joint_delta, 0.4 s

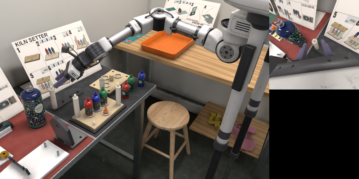R joints -5 99 -103 85 -123 43 61, 752 546 949, 49 59 -64, 77 -64 0, 46. Torso joints 634. Camera -136 999 1564, 56 -60 -57, -72 -69 3

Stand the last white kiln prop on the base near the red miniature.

R456448479413493465466500
